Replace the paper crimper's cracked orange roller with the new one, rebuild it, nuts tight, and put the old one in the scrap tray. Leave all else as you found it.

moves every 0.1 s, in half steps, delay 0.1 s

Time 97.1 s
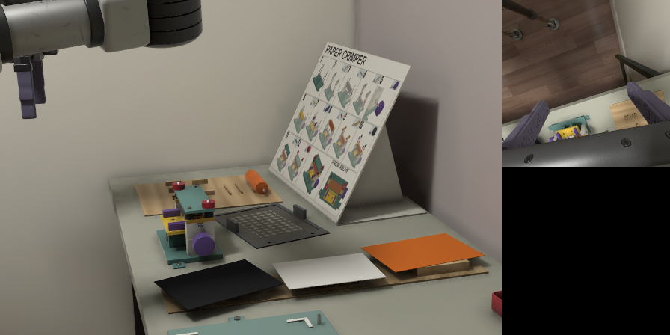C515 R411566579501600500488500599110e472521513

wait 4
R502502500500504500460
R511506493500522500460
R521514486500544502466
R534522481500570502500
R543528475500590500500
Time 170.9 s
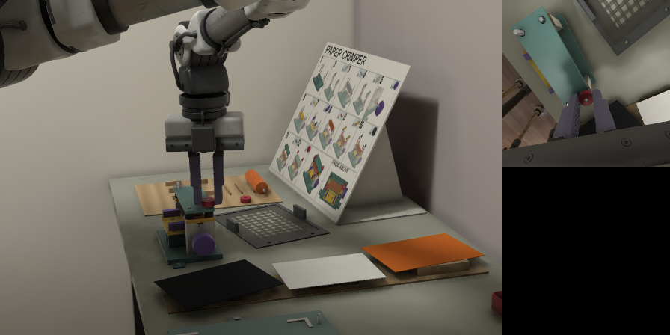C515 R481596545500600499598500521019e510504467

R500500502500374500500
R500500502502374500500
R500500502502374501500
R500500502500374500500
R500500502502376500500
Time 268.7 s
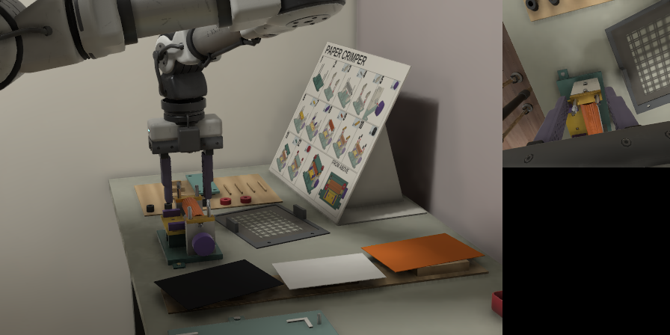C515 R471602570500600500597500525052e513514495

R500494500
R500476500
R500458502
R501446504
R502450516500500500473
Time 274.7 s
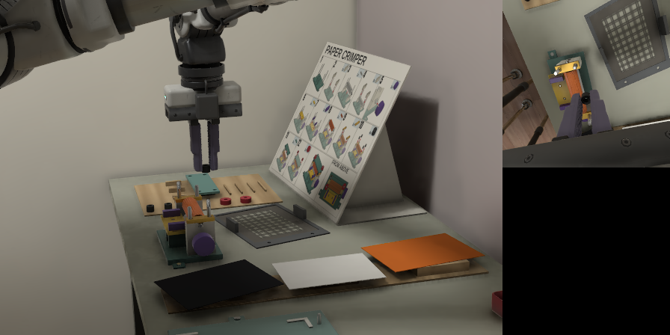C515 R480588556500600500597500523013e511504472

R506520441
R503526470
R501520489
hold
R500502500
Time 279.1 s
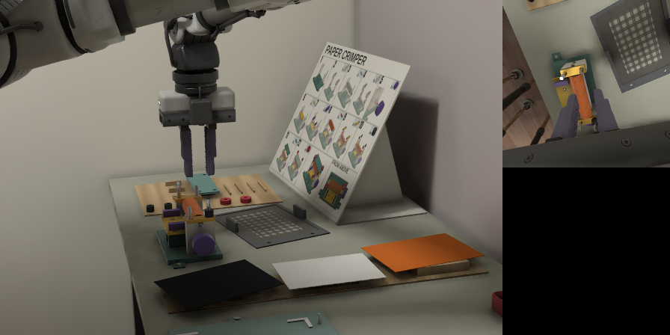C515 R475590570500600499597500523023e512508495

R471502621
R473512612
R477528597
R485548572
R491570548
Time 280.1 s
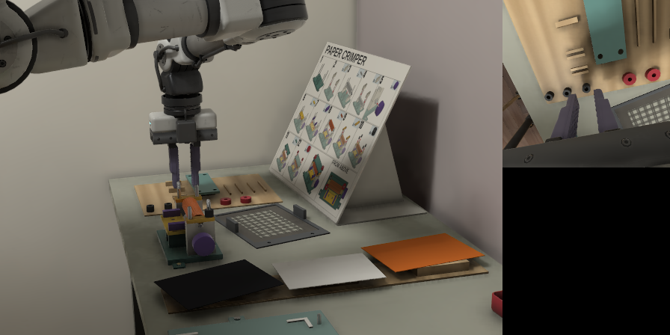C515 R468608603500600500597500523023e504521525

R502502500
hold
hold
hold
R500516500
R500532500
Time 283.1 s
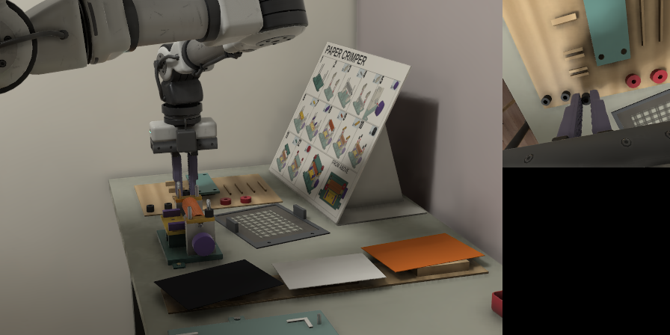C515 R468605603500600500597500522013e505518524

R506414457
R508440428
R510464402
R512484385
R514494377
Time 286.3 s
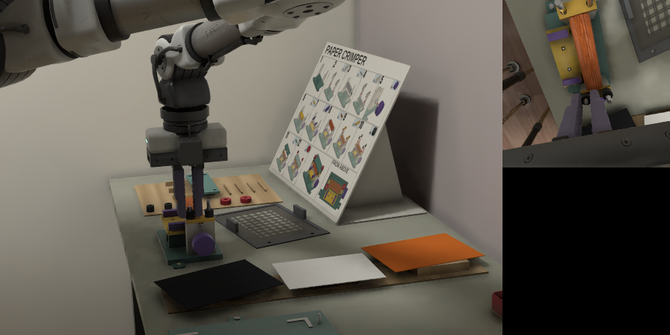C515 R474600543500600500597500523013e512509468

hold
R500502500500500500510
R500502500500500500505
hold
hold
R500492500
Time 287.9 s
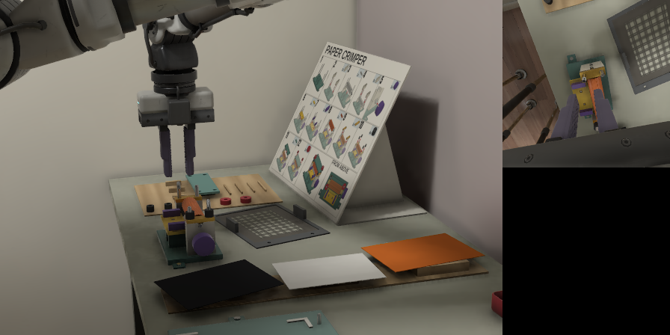C515 R467590571500600499597500523023e511506497

R471502621
R473510612
R475528597
R481548573
R489570548
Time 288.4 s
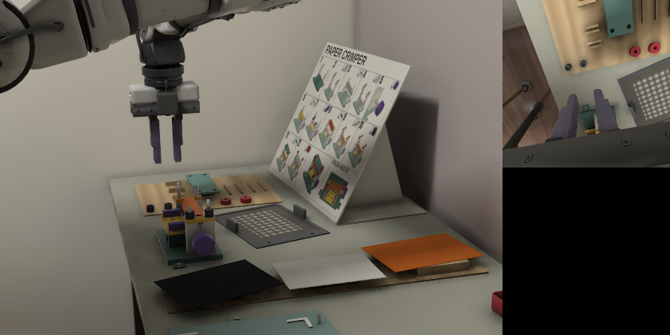C515 R460596598500600499597500523023e504513523

R496572526
R498556509
R500532502
R502516500
R500506500
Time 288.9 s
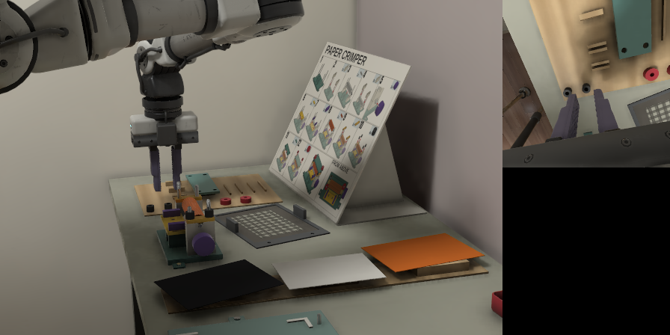C515 R460608601500600500597500523023e503520527

hold
hold
hold
R500516500
R500532500
R500538498
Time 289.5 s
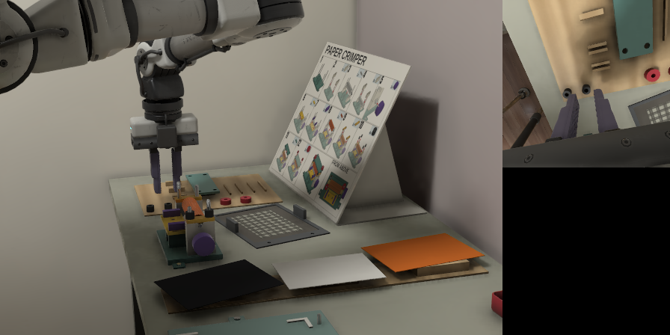C515 R460610601500600500597500523023e503522528

R502532500500502500500
R500520500
hold
hold
R500500500500500500487
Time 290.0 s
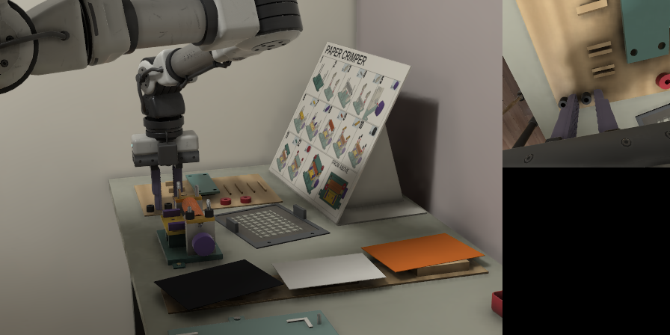C515 R460616601500600500597500522023e503525529

hold
hold
hold
hold
hold
R502482500500500500497
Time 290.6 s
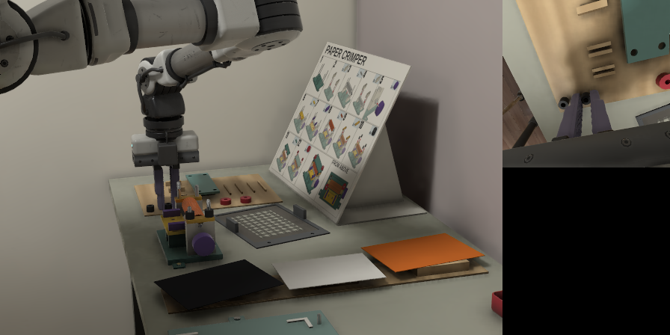C515 R460616601500600500597500522013e503525529

R502460500500500500497
R501428498500498500497
R500406494500498500497
R509402479500500500506
R521414460
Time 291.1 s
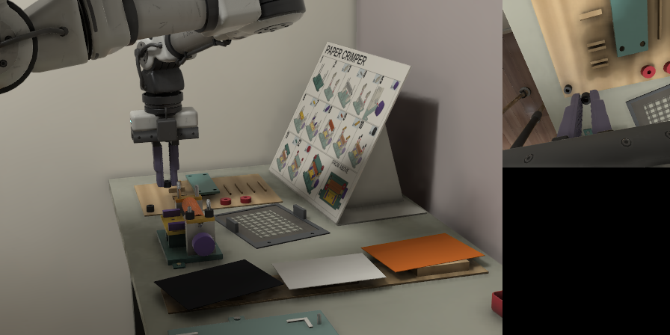C515 R460602601500600500597500523013e503517526

R535440433
R544464414
R550486403
R550498403
R539510424
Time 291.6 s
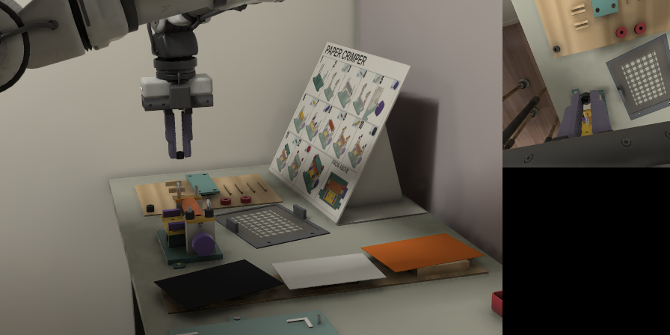C515 R470588580500600500597500523013e511507500

R527520450
R512530474
R506534490
R500524498
hold
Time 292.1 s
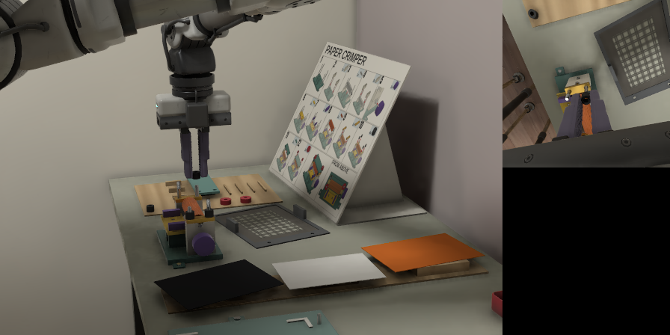C515 R475595571500600499597500523013e512509493

hold
R500500500
hold
R502502500
R500504500
R500506500
R500508502
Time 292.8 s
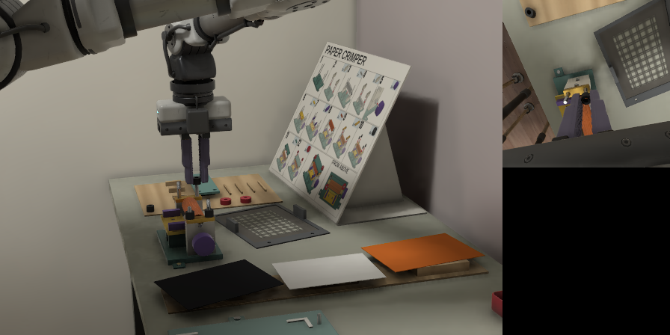C515 R475596571500600500597500523013e513509493

R500510502
R500510500
R500510500
R500510500
R500510500
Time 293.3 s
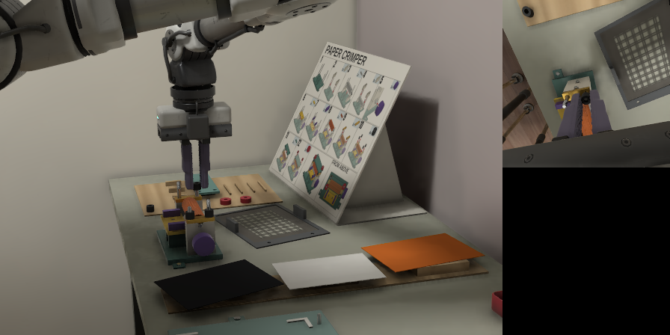C515 R475598571500600500597500523013e513511494

R500510500
R500508500
R500508500
hold
hold
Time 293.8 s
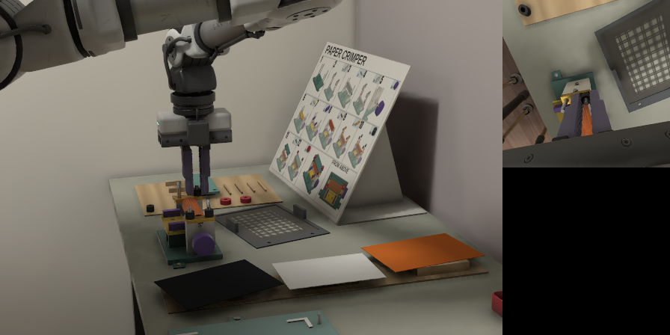C515 R475600571500600500597500523013e513512494

hold
R500502500502500500510
R500502500502500500505
R500502500500500500500
hold
hold
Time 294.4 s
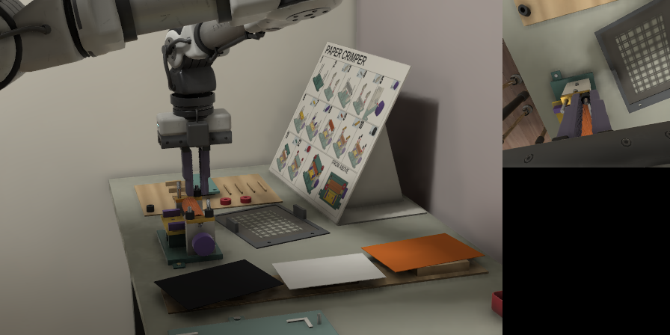C515 R475601571500600500597500523023e513512494

hold
hold
hold
hold
hold
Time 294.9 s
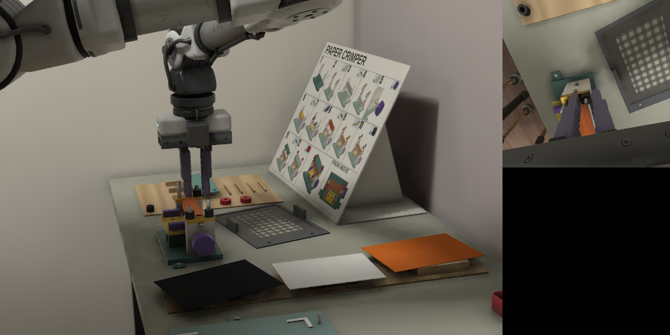C515 R475601571500600500597500523018e513512494

R500490500
R500474500
R499460502
R493452506
R483460521500500500505
R466478544
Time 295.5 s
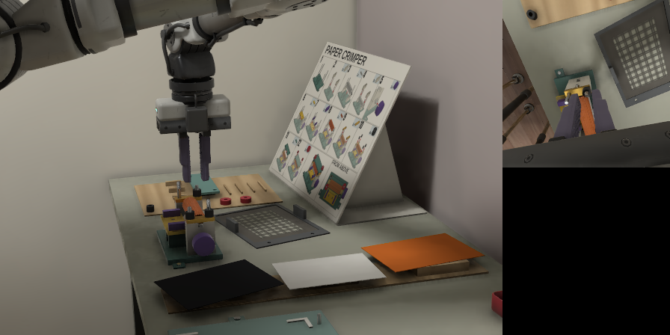C515 R474592572500600500597500523018e512507495

R447494567
R429500588
R426508591
R432524583
R448546563
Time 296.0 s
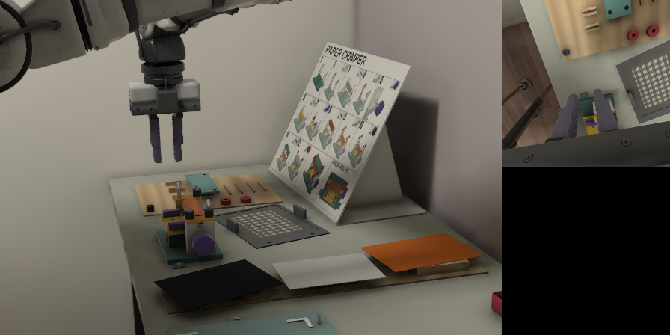C515 R461591589500600500597500523023e507509515

R466570544
R481574523
R492556510
R499534502
R500518500
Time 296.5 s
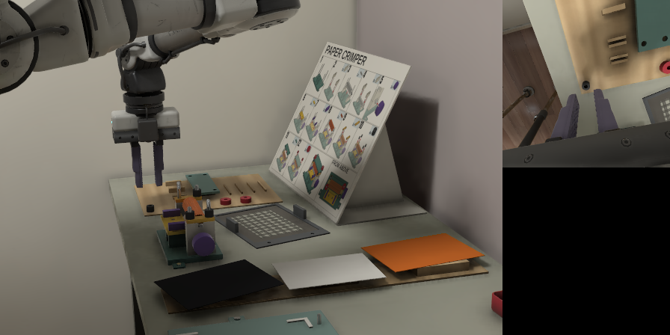C515 R452607600500600500597500523023e502519530

hold
R500502500
hold
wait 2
R500514500
R500530500
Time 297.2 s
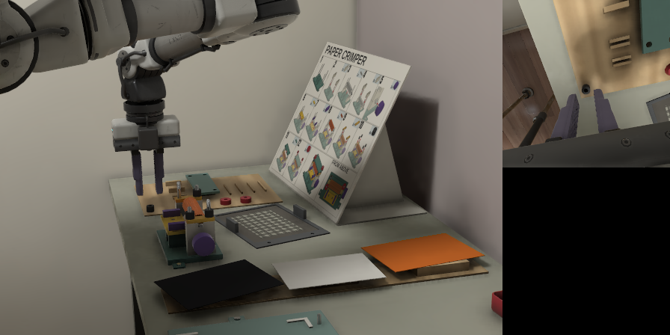C515 R452608599500600500597500523023e502520530

R500538500
R500532500
R500520500
hold
hold
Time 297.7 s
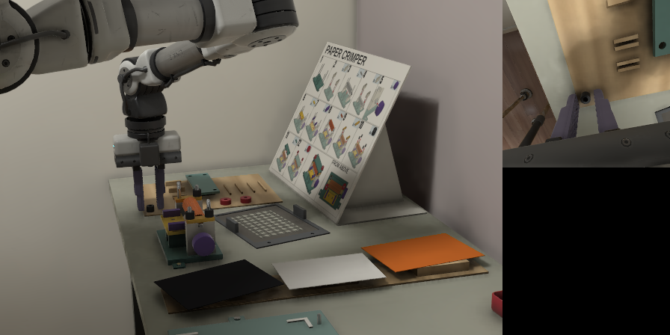C515 R452616599500600500597500523023e501524531

R500498500500500500487
hold
hold
hold
hold
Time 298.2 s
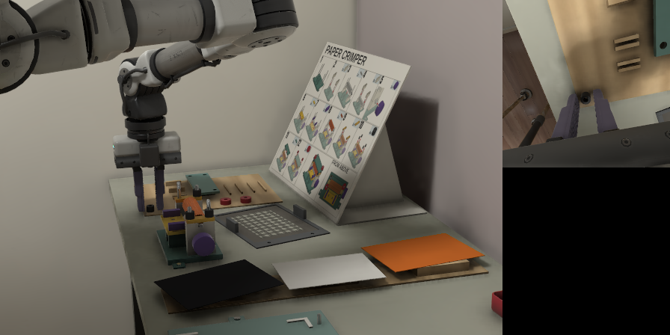C515 R452616599500600500597500523013e501524531

hold
hold
R500500500500500500497
R500500500500500500497
R500500500500500500497
R500500500500500500497
R500500500500500500497
R500500500500500500506
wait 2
R500486500
R500466500
R500434500
R503410497
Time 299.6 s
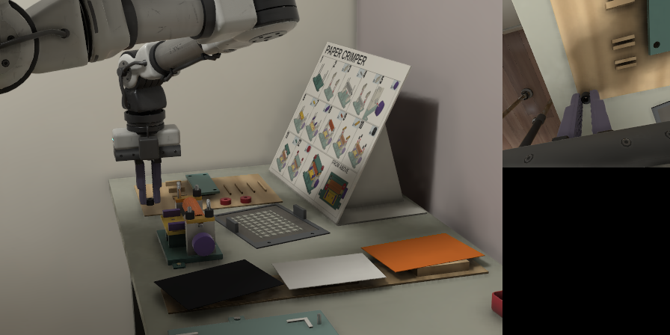C515 R452611599500600500597500523013e501522530

R508404483
R516414467
R529434445
R541456426
R549478409
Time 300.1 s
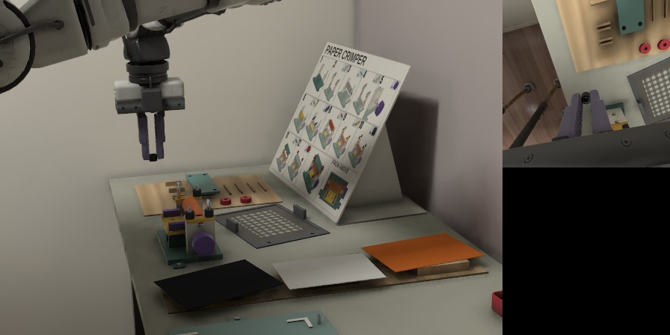C515 R458589589500600501597499523013e507508516

R550494403
R545504416
R533510436
R521518462
R510524481e504520483
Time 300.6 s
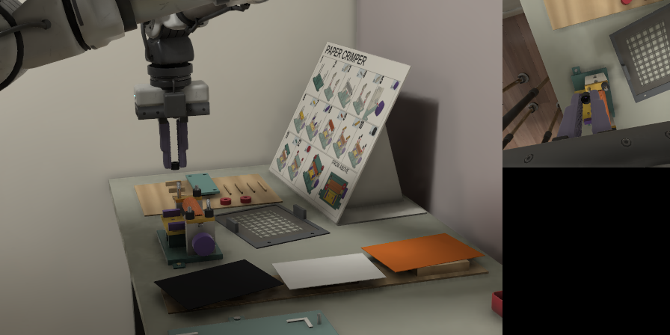C515 R468590570500600500597500523013e512505495

R503518495e501516496
hold
hold
R500500500
hold
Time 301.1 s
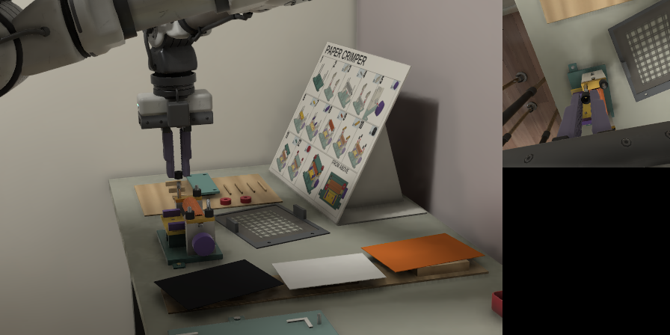C515 R468592569500600500597500523013e512507494

hold
hold
R500502500
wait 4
R500502500
R500506500
R500508500
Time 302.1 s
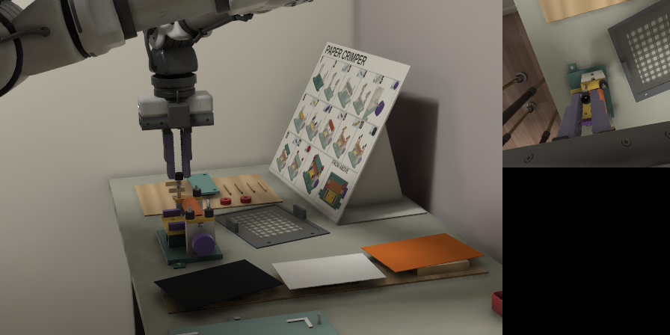C515 R468593569500600500597500523013e512508494

R500510500
R500510500
R500512500
R502510500
R502510500
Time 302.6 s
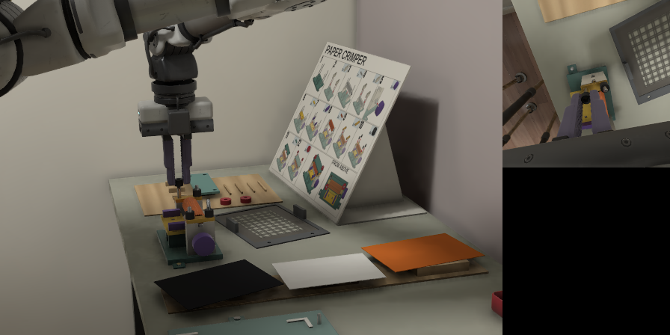C515 R468596569500600500597500523013e512509495

R500510500
R500512500
R500500500
hold
hold
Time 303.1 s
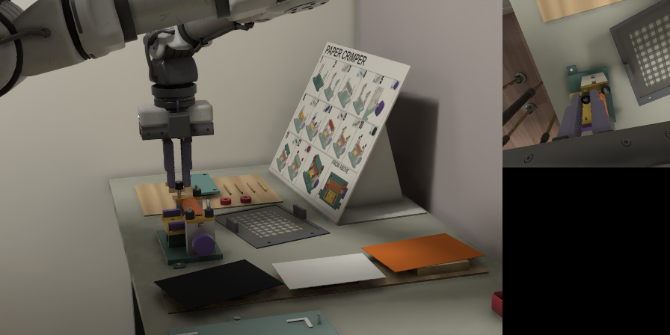C515 R468596569500600500597500523013e512510495

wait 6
R500502500
R500506500
R500510500
R500500500
hold
hold
hold
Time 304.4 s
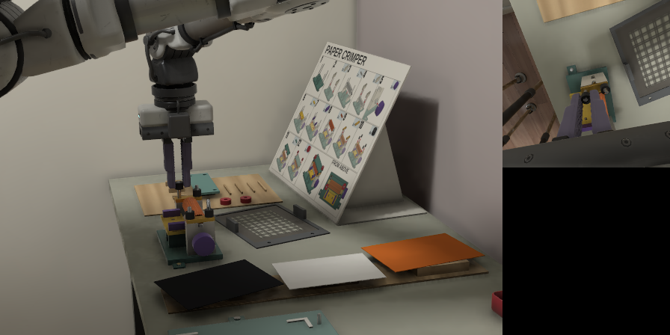C515 R468596569500600500597500523013e512510495

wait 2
R499502502
R497502503
R496502501
hold
R497500497
hold
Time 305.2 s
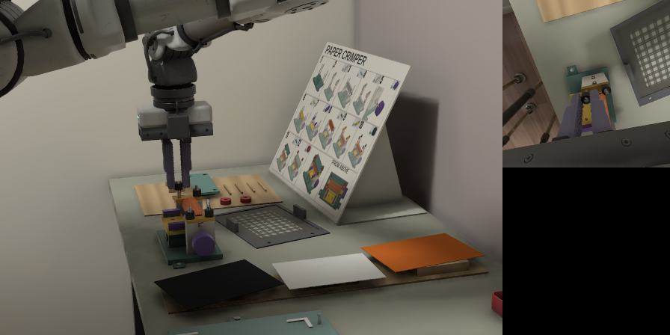C515 R468597569500600500597500523013e512510495

R499500496
R501500496
R503500497
R504500499
R502500501
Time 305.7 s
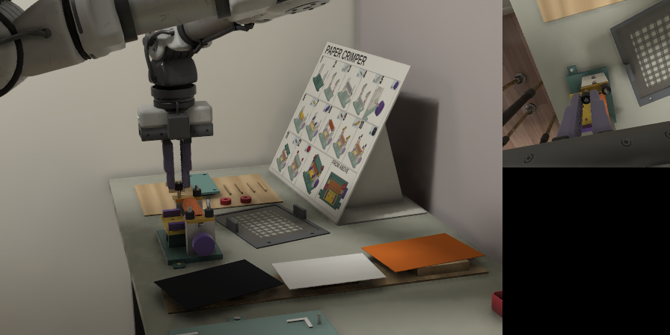C515 R468597569500600500597500523013e512510495

hold
R500502500
hold
R498502499
hold
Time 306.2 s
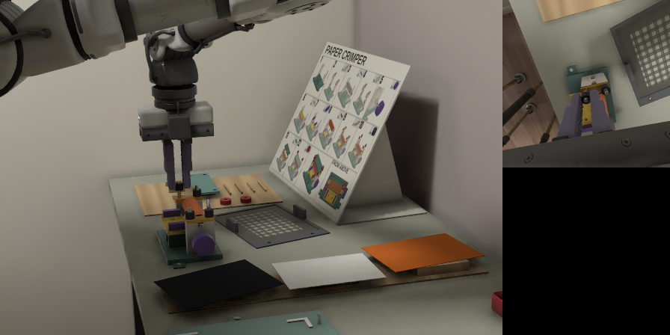C515 R468597569500600500597500523013e512510495

hold
R500500500
hold
R500504500
R500508500
R500512500
R500512500
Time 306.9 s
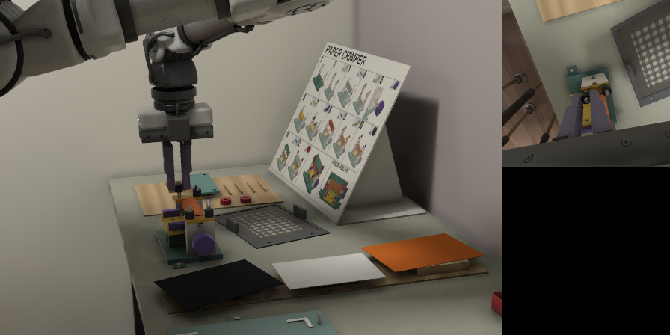C515 R468598569500600500597500523013e512511496

R500510500
R500510500
hold
hold
R500500500
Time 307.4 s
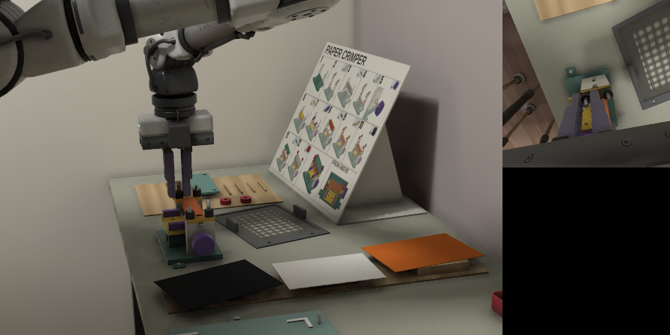C515 R468600569500600500597500523013e512512496

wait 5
R500500500500500500510
R500500500500500500505
hold
hold
hold
hold
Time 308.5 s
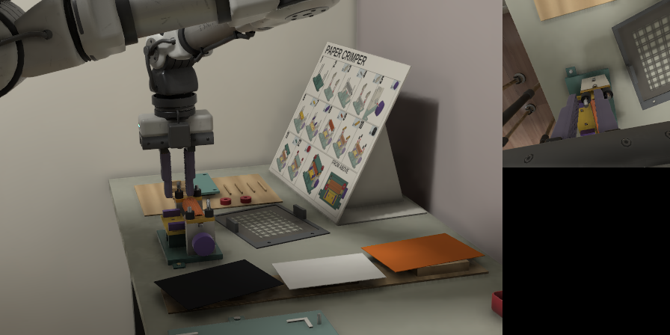C515 R468600569500600500597500523018e512512496

R500492500
R500476500
R501460504
R501454512
R502460532500500500538
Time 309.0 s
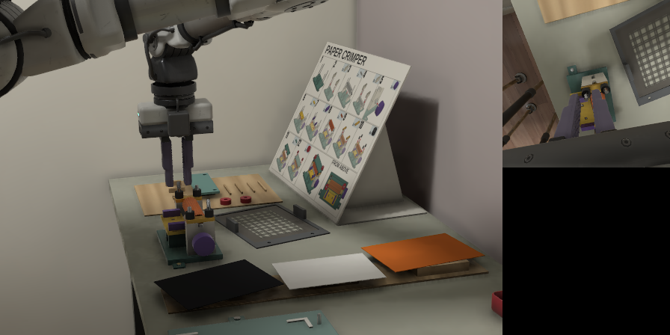C515 R468593570500600500597500523018e512508495

R505478567
R509494599
R510502621
R511500633500498500500
R510500638
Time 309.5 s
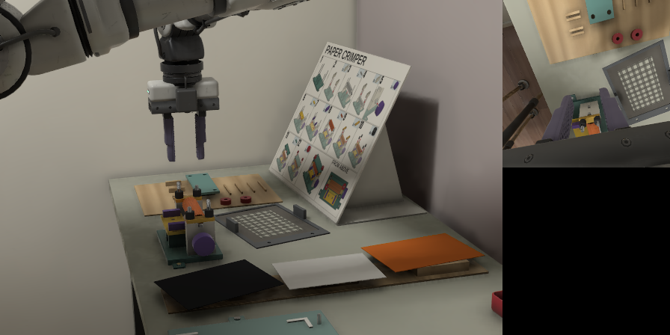C515 R470590596500600500597500523052e507511516

R510504636
R510512629500500500500
R511526615
R508552587
R506566556
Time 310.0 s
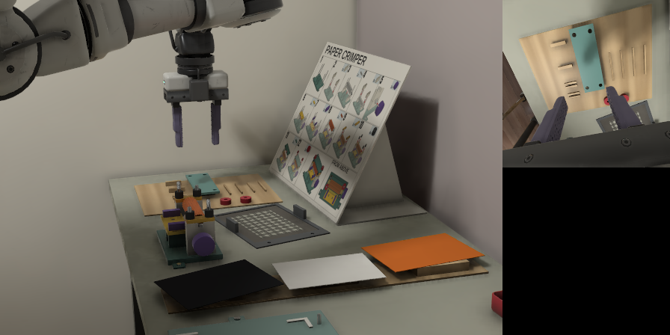C515 R473596626500600499597501524056e494520540

R505562528
R503542512
R501524504
R500512500
hold
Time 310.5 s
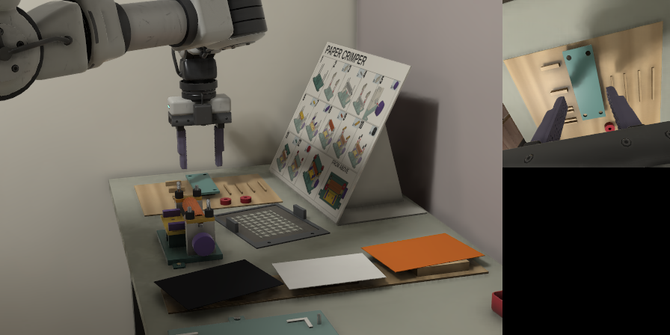C515 R473606630500600499597500524056e491527544

hold
hold
R500508500
R500520502
R500532502
R500538500
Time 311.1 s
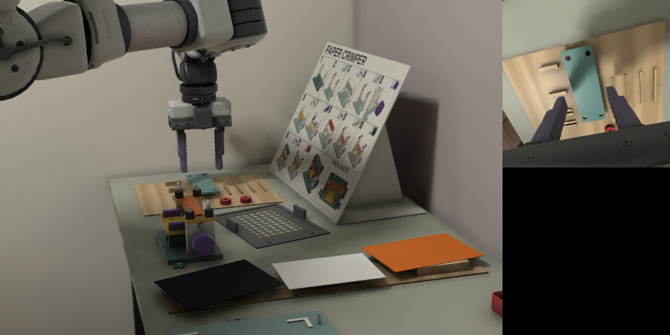C515 R473608630500600500597500524056e491529544

R500534498
R500522500
R500512500
R500504500
R500502500500500500483
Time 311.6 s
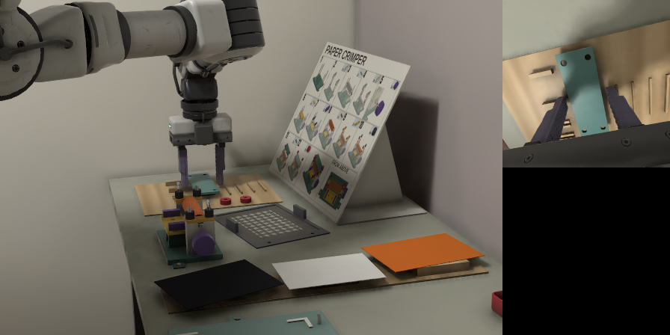C515 R473614630500600500597500524056e490531545

hold
hold
hold
hold
R502502500
hold
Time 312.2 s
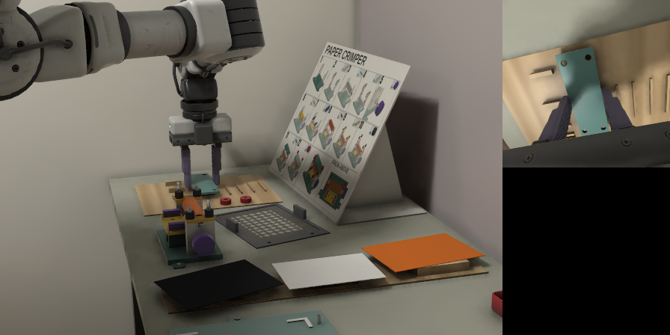C515 R473614630500600500597500524043e490531545

hold
R500484500
R502460500
R501424496
R499402488
R500404467
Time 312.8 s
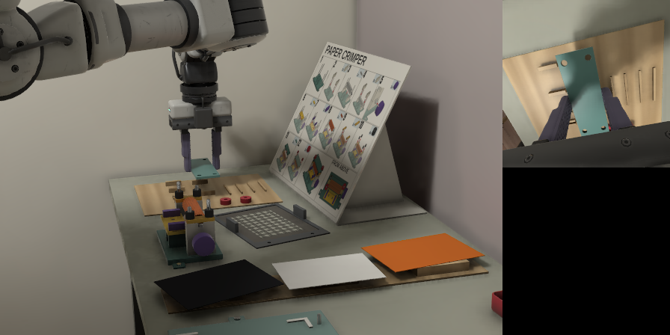C515 R473604630500600500597500524043e492527544

R502424442
R502452411
R502474386
R504490371500500500500
R503498365
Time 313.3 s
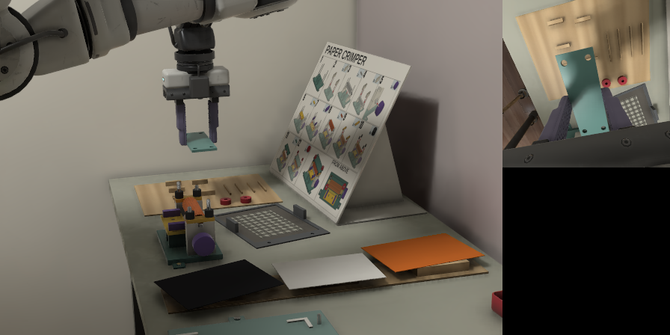C515 R474589605501600501597499524043e505512522

R503500365
R503500365
R503502365
R501502368
R503504388
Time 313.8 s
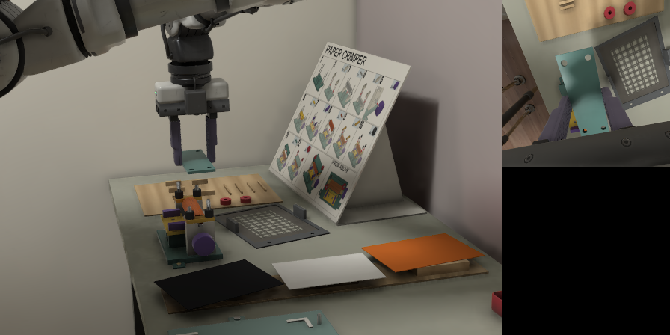C515 R474589570500600501597500524043e512506491

R503508413
R501518446
R501526473
R499520490
hold
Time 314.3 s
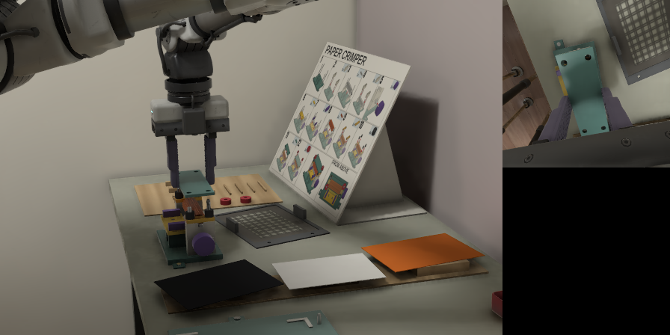C515 R474593557500600500597500524043e512507480

R500500500
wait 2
R500502500
R500504500500502500500
R500508500
R500510502
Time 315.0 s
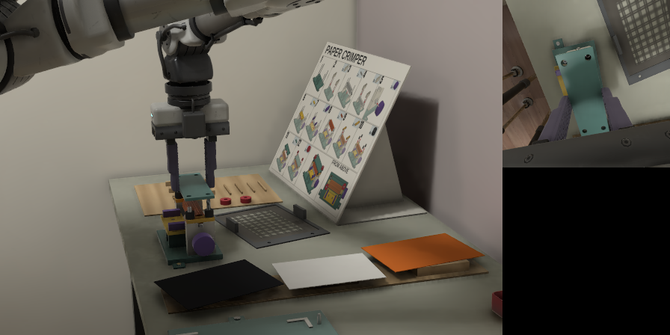C515 R474594557500600500597500523043e512507480

R500512502
R500512500
R500512500
R500512500
R500510500
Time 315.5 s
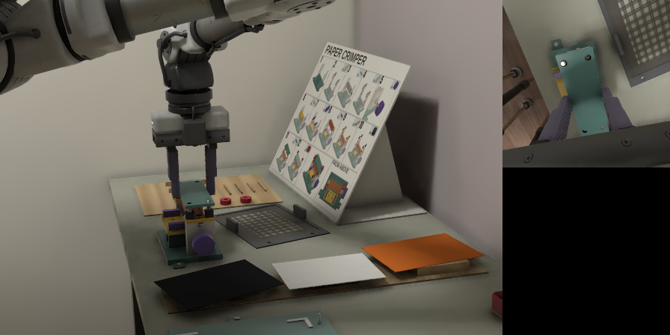C515 R474597557500600500597500523043e513509481

R500510500
R500506500
hold
hold
R500502500502500500513
